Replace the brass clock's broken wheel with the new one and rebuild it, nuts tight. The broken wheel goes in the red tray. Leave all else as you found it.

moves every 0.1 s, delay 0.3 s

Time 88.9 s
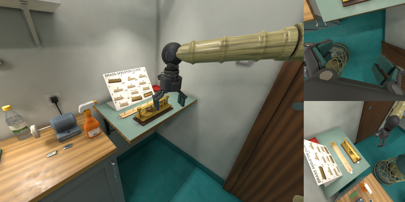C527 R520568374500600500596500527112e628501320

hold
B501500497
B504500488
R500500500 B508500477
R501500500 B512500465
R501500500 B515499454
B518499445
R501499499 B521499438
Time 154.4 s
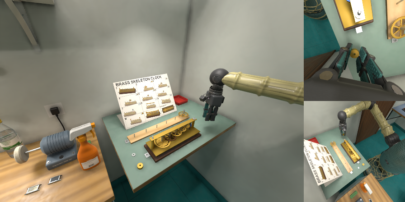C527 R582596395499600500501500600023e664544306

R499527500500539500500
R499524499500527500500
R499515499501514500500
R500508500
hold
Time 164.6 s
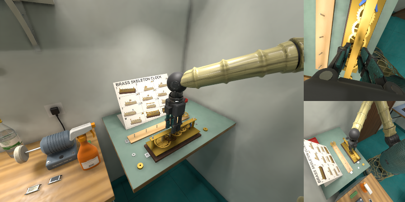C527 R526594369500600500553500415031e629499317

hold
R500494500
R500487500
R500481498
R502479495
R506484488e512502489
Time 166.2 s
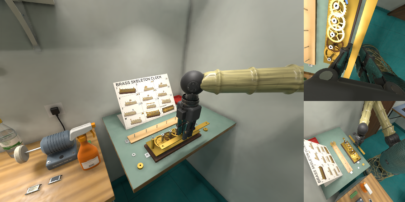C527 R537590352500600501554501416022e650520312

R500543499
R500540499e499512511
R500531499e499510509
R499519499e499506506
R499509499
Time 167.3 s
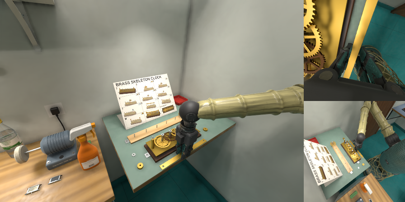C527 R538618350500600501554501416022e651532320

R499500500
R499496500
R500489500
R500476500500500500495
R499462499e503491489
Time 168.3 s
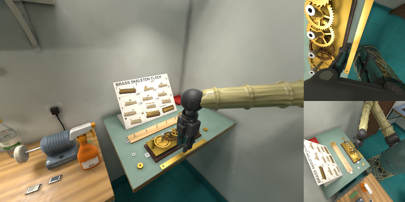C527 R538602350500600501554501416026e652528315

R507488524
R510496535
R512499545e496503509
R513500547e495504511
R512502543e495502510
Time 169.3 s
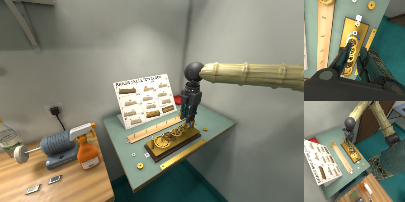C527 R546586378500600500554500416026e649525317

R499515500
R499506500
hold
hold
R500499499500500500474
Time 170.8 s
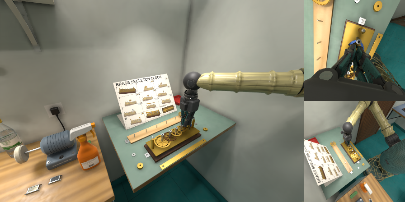C527 R547596382500600501554501416006e649528319

R498467505e494488498
R497476511
R496485518
R494493528
R492498537e480491518
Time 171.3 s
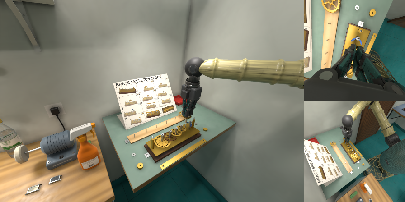C527 R546580383500600501554501416006e648523317

R491499544e476492522
R490500546e474493523
R491502540e476495521
R493504532e481498517
R495508524e487501513
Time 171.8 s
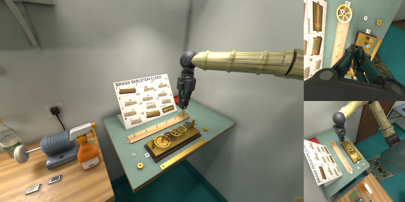C527 R544576397500600500554500416006e638518325

R497514518
R498523511
R498529505
R499531501e502511506
R500527500e504512505
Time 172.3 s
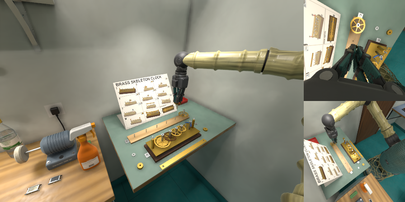C527 R539580416500600500554500416006e628517334

R500518499
R499509499
hold
hold
hold
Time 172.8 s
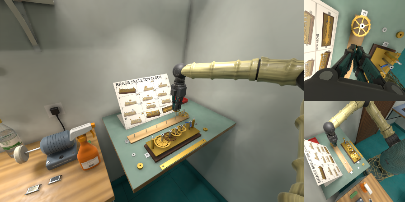C527 R539594417500600500554501416006e628522337

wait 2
R499500499
R500503499
R500505500
R500505500
R499504500
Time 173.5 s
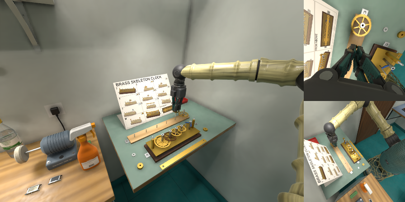C527 R539595417500600501554501416006e628522337

R499504500
R499504499
R500505499
R500505500
R499505500
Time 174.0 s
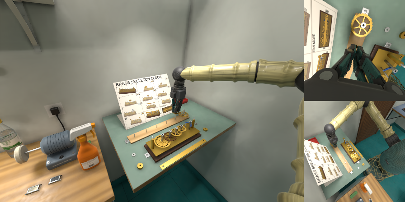C527 R539598417500600501554501416006e628522338

R499504499
R500504499
R500504499
R499505500e501505502
R499504500
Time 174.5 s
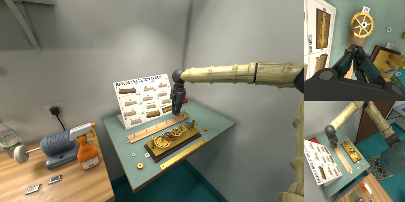C527 R539601417500600501554501416006e628523338

hold
hold
R500500499500500500520
hold
hold
R499500500
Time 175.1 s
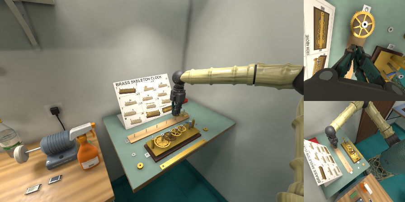C527 R539603417500600501554501416006e628524339

R499498500
R499492500
R499484500
R499473499
R500465499e500490494
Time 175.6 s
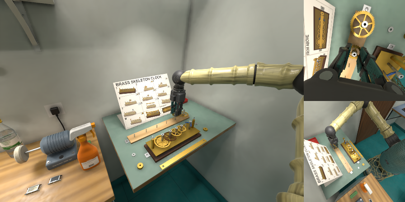C527 R539603417500600500554501416026e628524339

R500467496e501492494
R500476491e503493493
R499486482e507495490
R499492473e512498487
R500497462e518501483
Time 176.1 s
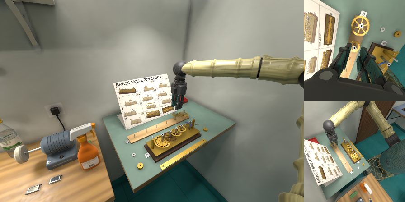C527 R539589417499600501554501416026e628520336

R500498454e521502480
R500499449e521503480
R499500450e521504481
R499501457e517505484
R500503465e513505488
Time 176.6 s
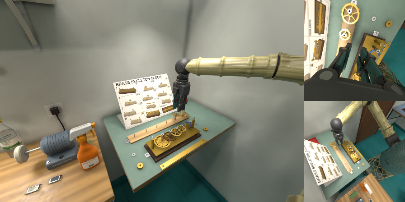C527 R539585400500600501554501416026e636519328

R500510476e509506493
R499517485e506507498
R499523493e503509503
R500524498
R500518499
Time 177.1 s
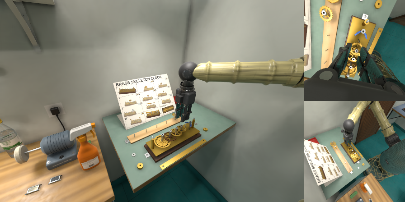C527 R540586380500600502554501416026e645522320

R499509499
R499503500
hold
hold
R500500499500501500474
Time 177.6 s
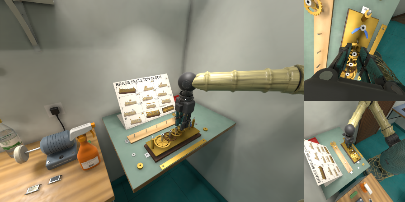C527 R540597377500600501554501416026e646525321

hold
R499499500
hold
hold
hold
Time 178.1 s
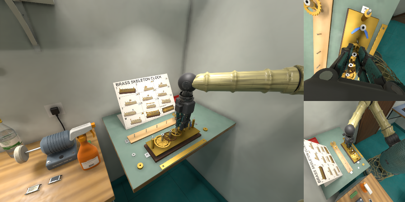C527 R540597377500600501553501415008e646525321

R499494500
R499488500
R499476500
R499467500e500492494
R499465501e499492495
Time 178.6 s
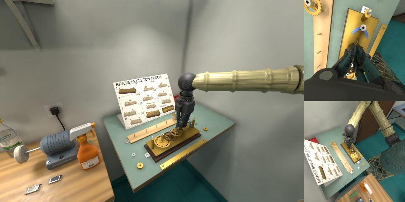C527 R540597377500600500553500415006e645524321

R498469503e497491497
R495475508
R492483513
R487491523
R483497530e476489518
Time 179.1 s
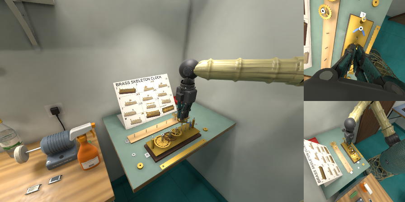C527 R539581378500600501553501415006e645520319

R479499537e471491523
R478500539e469492524
R480501535e472493521
R484504528e478496517
R489509521e484500514
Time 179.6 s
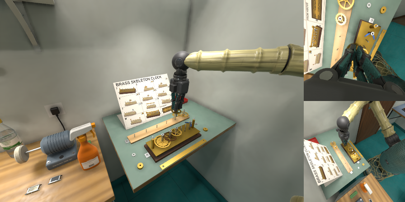C527 R532576391500600500553500415006e633513326

R492515515e490504511
R495523509e495507509
R497529504e498509508
R499530501e501510507
R500528499
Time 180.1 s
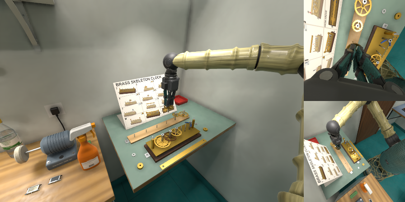C527 R524579405500600500553500415006e622512336

R500517499
R499509499
hold
hold
hold
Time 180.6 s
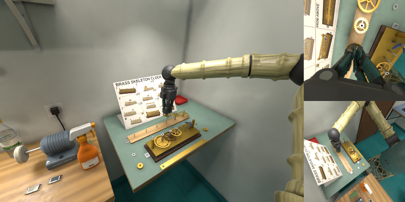C527 R523594407500600500553500415006e621516339

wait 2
R500501500
R500503500
R500504499
R500504499
R499504500
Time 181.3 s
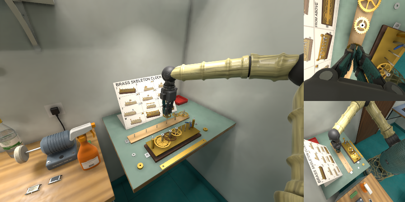C527 R523596407500600500553501415006e621516339

R499504500
R499505500
R500505499
R500504499
R499504500e501505502
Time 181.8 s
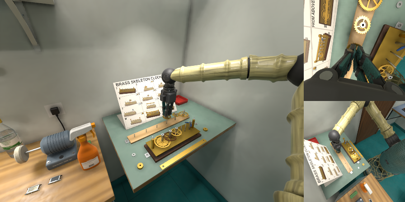C527 R523598407500600500553500415006e621517340

R499504500
R500505500
R500505499
R499505499
R499503500
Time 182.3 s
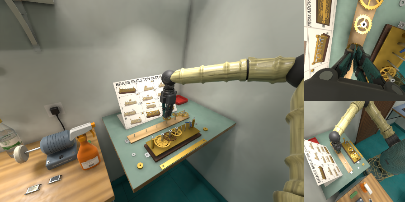C527 R523601407500600500553501415006e621518341

R500501500
hold
hold
hold
R499500500500500500520
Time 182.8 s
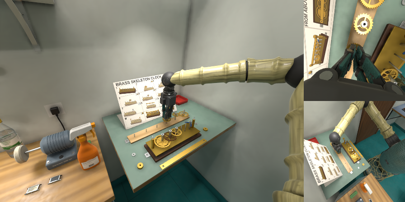C527 R523603407500600500553501415006e621519341

hold
hold
hold
R500496499
R500489499
R500479500
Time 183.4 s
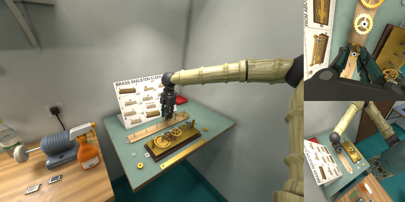C527 R523603407500600500553501415026e621519341

R499468500e500491494
R499465498e501491493
R501471495e502492493
R502480490e505494492
R503488483e509496490
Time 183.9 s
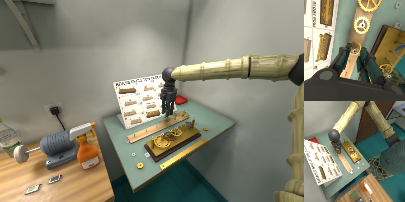C527 R523594407499600501553501415026e621516339

R506495473e515499487
R509498463e522501482
R511499456e525503479
R511499453e526505478
R509501457e523506481
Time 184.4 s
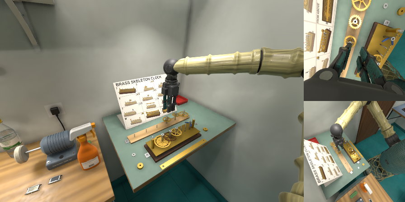C527 R525585399500600501553501415026e626514334

R508502465e518506485
R506507474e513507491
R503514484
R501521492
R500524497
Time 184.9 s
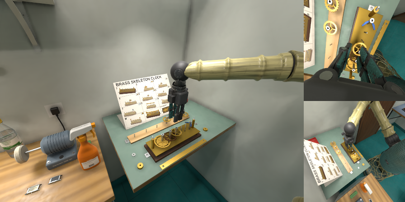C527 R531585377500600501553501415026e639516323

R500520499
R500512500
R499506500
R499502499
hold
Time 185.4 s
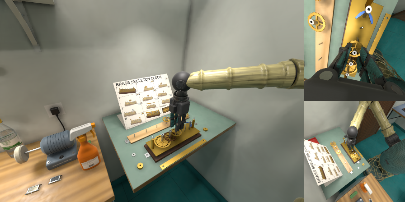C527 R532595372500600500553501415026e641519323

R500499500500499500474
hold
hold
hold
hold
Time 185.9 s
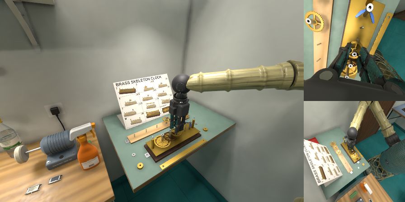C527 R532597372500600500554501416024e640519324

hold
R499495500e501501500
R499488499e501500498
R500476500e501495495
R500466500e500490492
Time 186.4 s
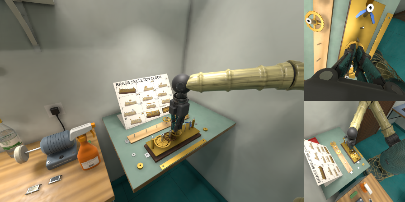C527 R532597372500600500554500416006e641520324

R498463501e498488493
R496468502e495489496
R492476507
R488483512
R481492519
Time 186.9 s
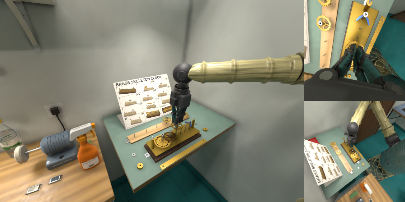C527 R532586372499600501554501416006e641517321

R473497526e470487520
R468499532e464489525
R467500533e463490525
R471502528e468493520
R477504522e474497517
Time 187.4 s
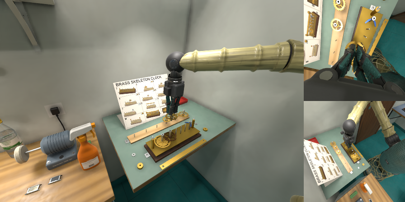C527 R525576379500600500554500416006e630509326

R483509517
R488515512
R493523507
R497529503e498509509
R499530501e500511509
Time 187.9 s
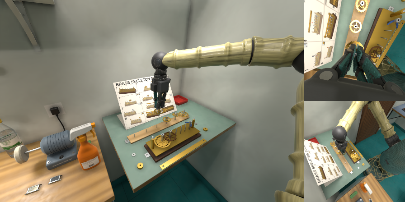C527 R509578394500600500554500416006e614506336

R499528500e500510507
R500518499e500506504
R500508499e501503502
R500502499
hold
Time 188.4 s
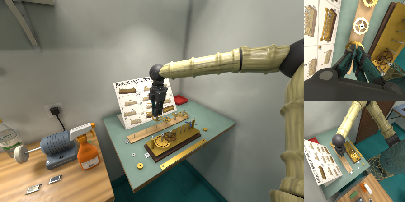C527 R507591397500600500554500416006e611510341

hold
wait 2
R500501500
R500503500
R500504500
R499504500
